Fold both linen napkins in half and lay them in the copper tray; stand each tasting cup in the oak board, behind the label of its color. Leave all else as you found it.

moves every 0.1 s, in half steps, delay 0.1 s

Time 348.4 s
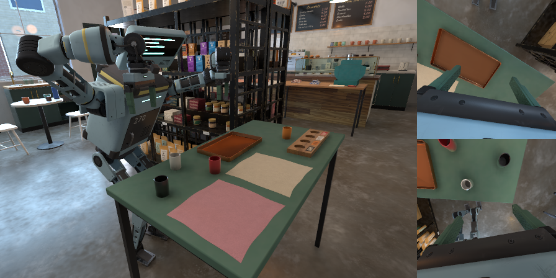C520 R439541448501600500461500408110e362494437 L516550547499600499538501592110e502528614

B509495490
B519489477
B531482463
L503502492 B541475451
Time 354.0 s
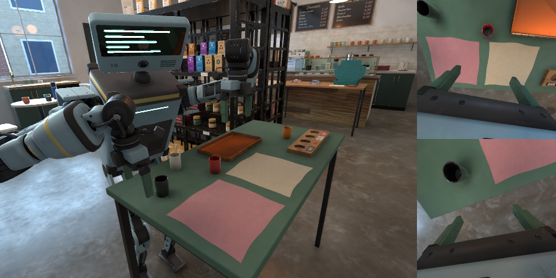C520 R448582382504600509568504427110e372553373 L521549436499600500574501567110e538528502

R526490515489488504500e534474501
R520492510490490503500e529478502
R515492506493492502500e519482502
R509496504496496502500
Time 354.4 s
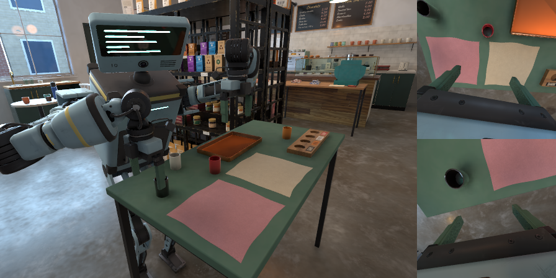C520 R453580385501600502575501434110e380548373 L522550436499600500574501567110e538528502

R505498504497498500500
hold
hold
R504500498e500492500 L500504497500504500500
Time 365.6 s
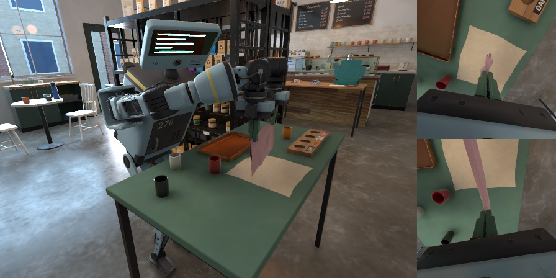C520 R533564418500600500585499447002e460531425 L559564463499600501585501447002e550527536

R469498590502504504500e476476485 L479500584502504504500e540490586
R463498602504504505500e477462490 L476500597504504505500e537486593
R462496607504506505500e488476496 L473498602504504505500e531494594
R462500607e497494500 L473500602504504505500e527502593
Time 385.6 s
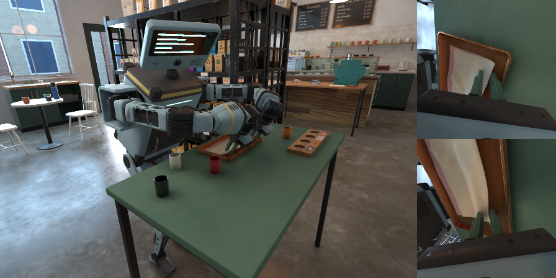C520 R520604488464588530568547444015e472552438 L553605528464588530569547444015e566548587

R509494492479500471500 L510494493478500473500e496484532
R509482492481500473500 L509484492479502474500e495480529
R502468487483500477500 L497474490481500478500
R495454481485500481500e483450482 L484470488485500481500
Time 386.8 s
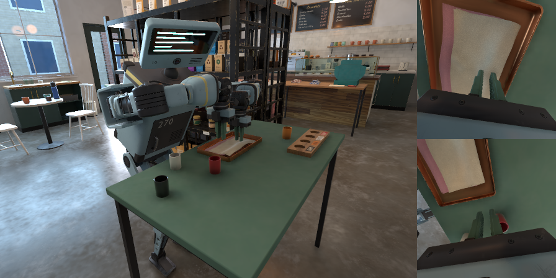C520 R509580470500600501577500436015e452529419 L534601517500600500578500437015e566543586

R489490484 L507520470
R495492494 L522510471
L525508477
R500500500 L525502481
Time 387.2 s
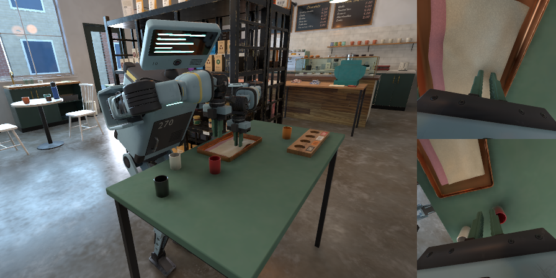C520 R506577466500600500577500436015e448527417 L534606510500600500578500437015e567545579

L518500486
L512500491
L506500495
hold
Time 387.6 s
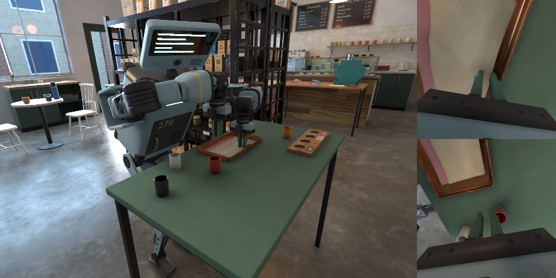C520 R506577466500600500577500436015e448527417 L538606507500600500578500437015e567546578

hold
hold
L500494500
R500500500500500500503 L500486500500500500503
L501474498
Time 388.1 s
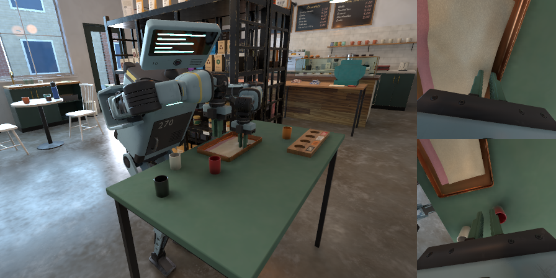C520 R506577466500600500577500436015e448527417 L538606507500600500578500437015e567546578

R500500500500500500515 L502462497500500500515
L502446497
R500500500500500500520 L502434497500500500520e497462498
R500498500 L502424497e497458500
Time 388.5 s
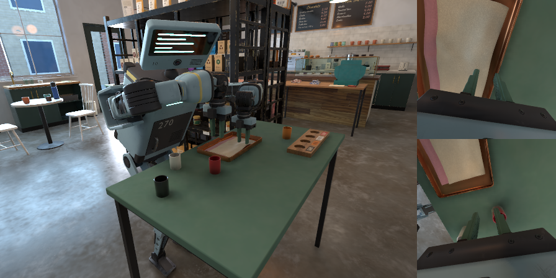C520 R506577466500600500577500436033e448527417 L538598506500600500578500437033e566542578

R500494500500500500513 L502420497500500500513e497460498
R498492499e500500500 L501426498e495464496
R500488500e497492500 L501434498
R500494500 L501454498
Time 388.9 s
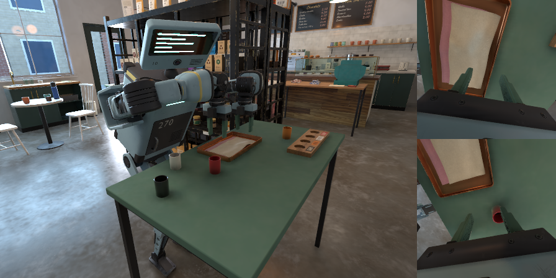C520 R506575466500600500577500436060e448526417 L539581506500600500577500437060e565533577

R500492500 L501470498
L500484500
hold
hold
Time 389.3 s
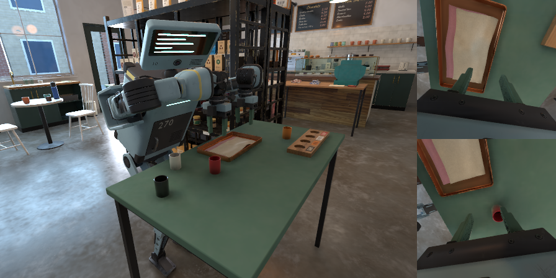C520 R506574466500600500577500436060e448525417 L539574506500600500577500437060e565530577

hold
B500499497
B499498487
B497497473
B496495459
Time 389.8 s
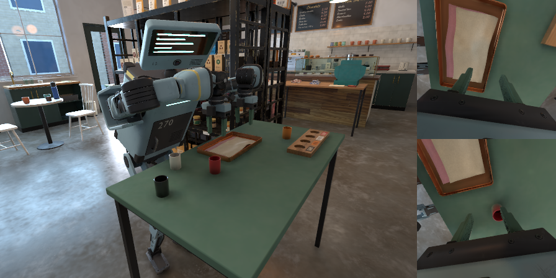C520 R505574465500600500576501435060e446525417 L538574504500600500577500436060e565530575

B494493447
B493492437
B493492431
B493491427
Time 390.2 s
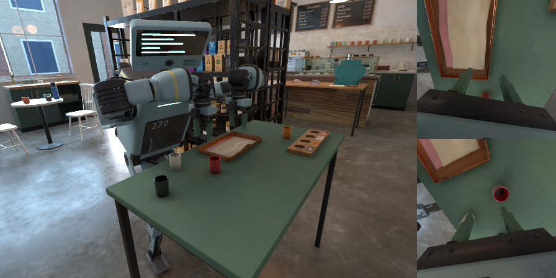C520 R488574454500600500566501425060e423525415 L527574488500600500566500425060e564530554

B492491426
B492492427
B493492432
L502500501 B494493440
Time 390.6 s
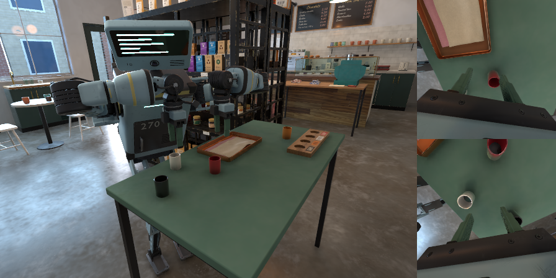C520 R462574442500600501548500412060e390525419 L508574467500600500548500412060e558530523

B495494451
B496496463
B498497476
hold
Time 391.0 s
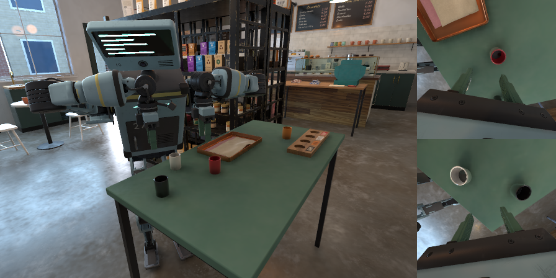C520 R442574438500600501534500406060e368525426 L491574455500600500534500406060e550530503

hold
hold
hold
hold
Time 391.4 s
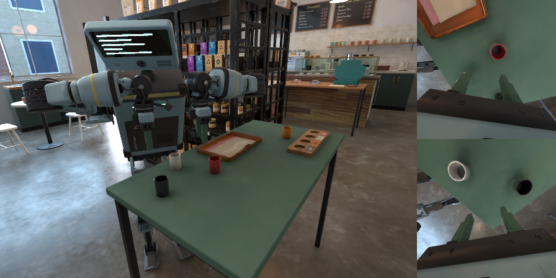C520 R441574438500600501532501405060e366525427 L490574454500600500532500405060e549530501

hold
hold
hold
R489500494 L493500492
R476500489 L485502481
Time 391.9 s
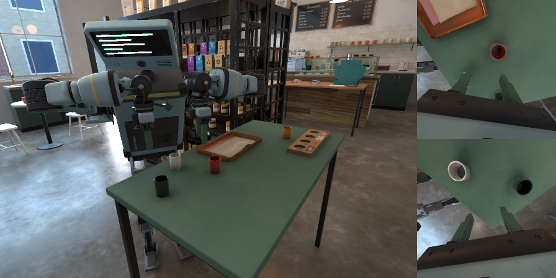C520 R440574438500600500532500405060e366525427 L490574454500600500532500405060e549530501

R459500479 L473506467
R440500470 L462506454500500500507
R425500463 L451508442
R414500457e412506511 L444508435498500499509
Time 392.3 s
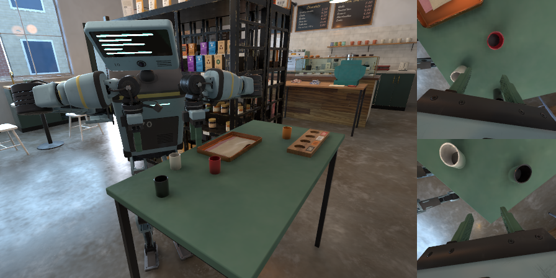C520 R430574433500600501532500405060e357527427 L483575446500600500532500405067e544530494

R411500455 L442510431
R411498455 L442508431e430494444
R411500455499500502500 L442508431
R411500455 L443508429
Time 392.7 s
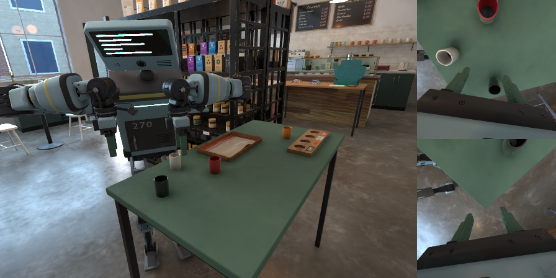C520 R411574424500600500532500405060e338529430 L470577431500600500532500405073e530530482

R414500457 L445510433
R419498458 L448512436498500499503
R433498466e449506527 L456518446
R448500476e463500522 L466526459
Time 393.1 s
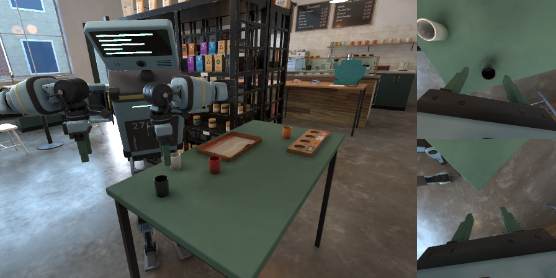C520 R392574415500600500532500405060e322533436 L459579417500600501533501405076e514532472

R469500484 L481530475
R484500491 L492530487
L496526495
L500516497
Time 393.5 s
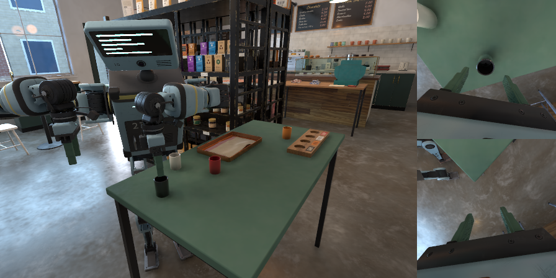C520 R386574412500600500532500405060e317533440 L455586413500600501533500405076e506535469

L500508500
hold
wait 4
L502500501
R502500501
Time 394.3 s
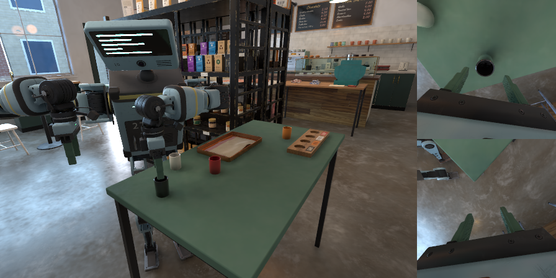C520 R386574412500600500532500405060e317533440 L455587412500600500533500405076e506536469

hold
hold
hold
L500506503
L502512504500500500497
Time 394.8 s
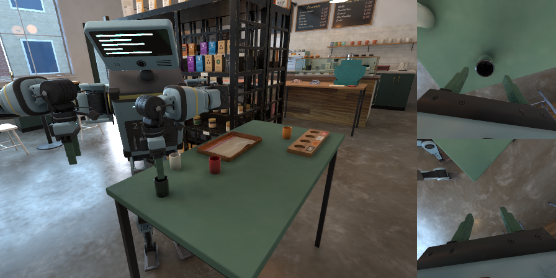C520 R387574412500600500532500405060e317533440 L455587413500600500533500405076e506536469

L502522504e508502503
L501530506500500500496
L501538506
L500544503500500500496
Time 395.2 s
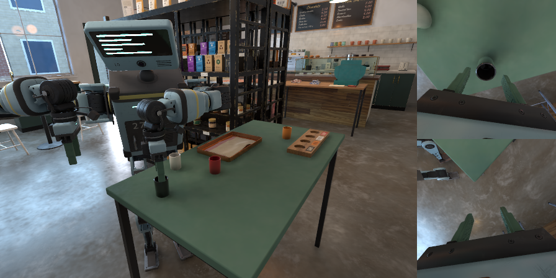C520 R387574412500600500532500405060e317533440 L455592414500600500533500405069e508537469

L500542500
L500536500
L500526500
L500516500
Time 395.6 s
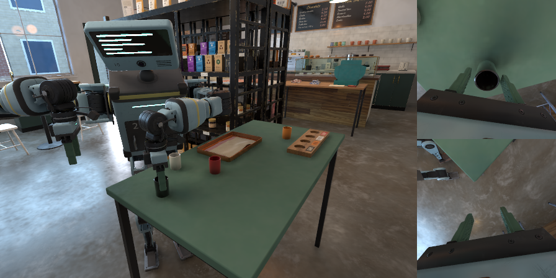C520 R387574412500600500532500405060e317533440 L455600414500600500533500406065e508542469

L502508501
hold
hold
hold
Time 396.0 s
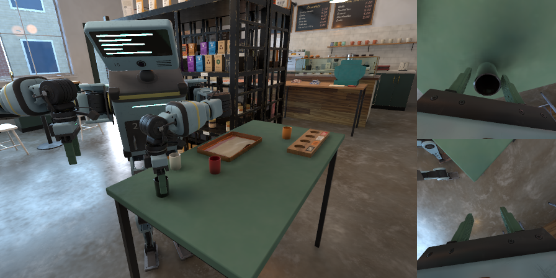C520 R387574412500600500532500405060e317533440 L455603414500600500533500405065e508544469

L501498498500500500460
L501498498500500500460
L498500499500500500460
L499502502500500500460
L499500502500500500490
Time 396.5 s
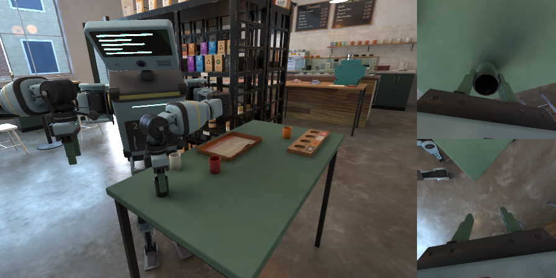C520 R387574412500600500532500405060e317533440 L455602414500600500533500405047e508544469

L500500500500500500490
L500500500500500500490
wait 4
L500490500
L500474500
L500452500
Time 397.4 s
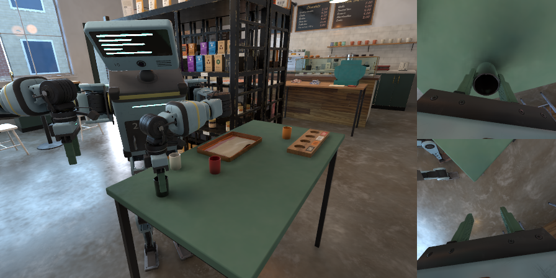C520 R387574412500600500532500405060e317533440 L455602414500600500533500405047e508543469

L502438501
L512430507e511458508
L526432515e525460514
L548446526502500501500e549470525
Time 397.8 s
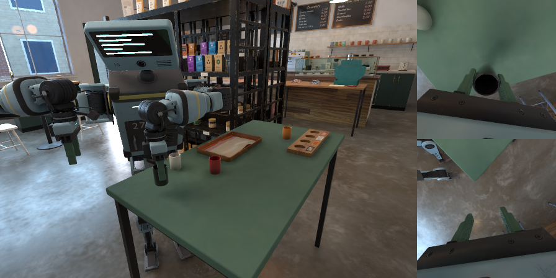C520 R386574412500600500532500405060e317533440 L456590415500600500533500405047e509537470

L565464537e567482534
L582482547e583494543
L591492552e589498555
L597494554e588498562
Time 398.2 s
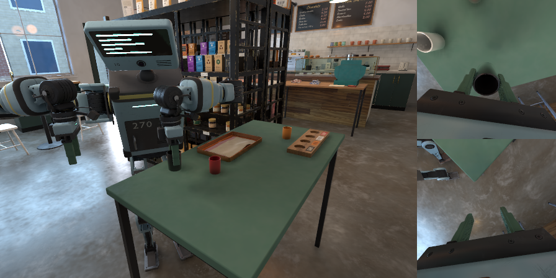C520 R386574412500600500532500405060e317533440 L470581422500600500532500405047e523533477

R500498500 L597494554e580502563
L597496554e575506567
L596498555e572506574
L594498554e565504577
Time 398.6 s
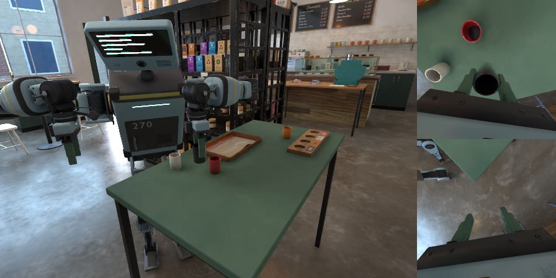C520 R386574412500600500532500405060e317533440 L491580433500600500532500405047e541533490

L597500554502500501500e559508580
L597498554e554510584
L597500554e547510583
L596500553
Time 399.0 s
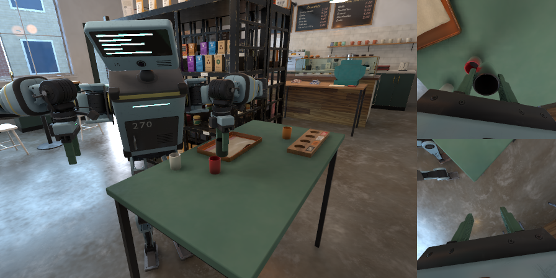C520 R386574412500600500532500405060e317533440 L512580445500600500532500405047e554535508

L596498553
L596500555
L596500555
L597500554
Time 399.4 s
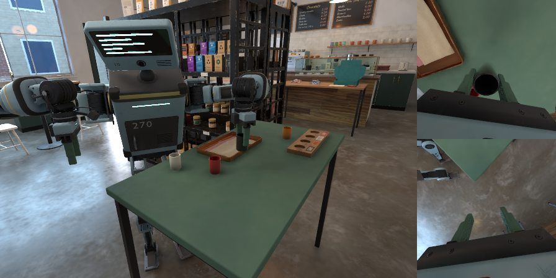C520 R386574412500600500532500405060e317533440 L532580456500600500532500405047e562538526

L597500554
Re500502500 L597500554e508504569
L597500554
L596498553
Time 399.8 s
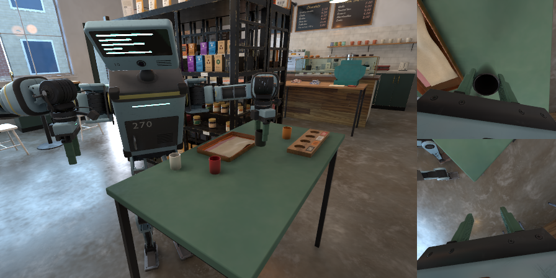C520 R387574412500600500532500405060e317533440 L553580468500600500532500405047e565540542

L596500555
L596500555
L596500555
L597500554
